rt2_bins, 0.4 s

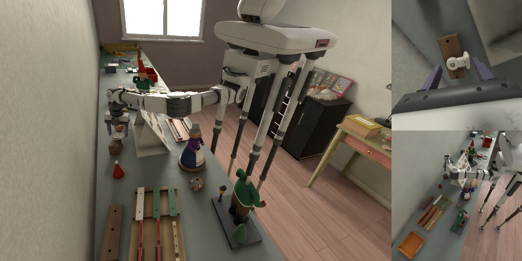R 732 -306 97, 5 -4 -100, -81 58 -7, 72. Base. Camera 985 577 716, -56 -62 -55, -78 62 9

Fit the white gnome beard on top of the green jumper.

0 128 128 118 128 128 127 87 128 128 128
